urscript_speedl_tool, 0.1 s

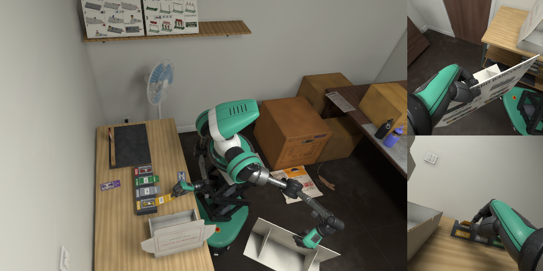R -84 1462 900, -78 49 -40, -55 -84 4, 0, tips 15 43 124, 17 53 125, 7 44 69, -10 41 61, -22 40 55. L 572 1325 603, -29 83 48, 52 -28 81, 0, tips 16 -40 124, 22 -52 126, 4 -52 125, -12 -50 122, -26 -47 109. Base. Camera 1553, 5 71 70, 100 -7 0

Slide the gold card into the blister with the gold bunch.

speedl(in_tool([-0.018, -0.064, 0.024, 0.00, 0.00, 0.00]), a=5) # right
rq_move(255) # right
set_thumb([0.000, 0.000, 0.000]) # right
set_index([0.000, 0.000, 0.000]) # right
set_middle([0.000, 0.000, 0.000]) # right
set_ring([0.000, 0.000, 0.000]) # right
set_little([0.000, 0.000, 0.000]) # right
speedl(in_tool([0.000, 0.000, 0.000, 0.00, 0.00, 0.00]), a=5) # left
rq_move(255) # left
set_thumb([0.000, 0.000, 0.000]) # left
set_index([0.000, 0.000, 0.000]) # left
set_middle([0.000, 0.000, 0.000]) # left
set_ring([0.000, 0.000, 0.000]) # left
set_little([0.000, 0.000, 0.000]) # left
set_base([0.000, 0.000, 0.00])
